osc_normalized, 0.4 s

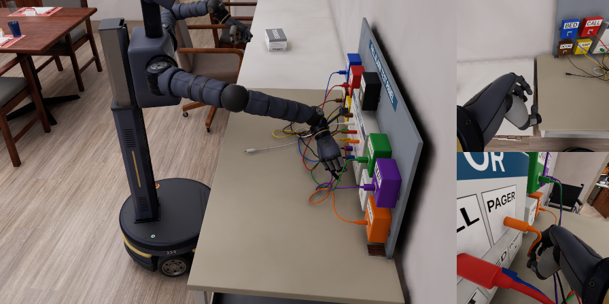R 675 -569 50, 44 -28 -85, -24 -95 19, 0, tips 17 39 107, 20 50 108, 6 44 74, -10 41 66, -22 39 60. L 437 251 224, 4 -50 -87, -100 -7 0, 13, tips 17 -27 107, 17 -67 107, 6 -43 74, -10 -40 66, -21 -39 59. Base. Camera 173 -1664 941, 7 82 -57, 99 -12 -4

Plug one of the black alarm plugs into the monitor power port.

[0.054, 0.004, -0.016, 0.000, 0.000, 0.000, 1.00, -0.002, 0.018, 0.001, 0.000, 0.000, 0.000, 0.000, 0.000, 0.000, 0.000, 0.000, 0.000, 0.000, 0.000, 0.000, 0.000, 0.000, 0.000, 0.000, 0.000, 0.000, 0.73, 0.000, 0.000, 0.000, 0.000, 0.000, 0.000, 0.000, 0.000, 0.000, 0.000, 0.000, 0.000, 0.000, 0.000, 0.000, 0.000, 0.000, 0.000]
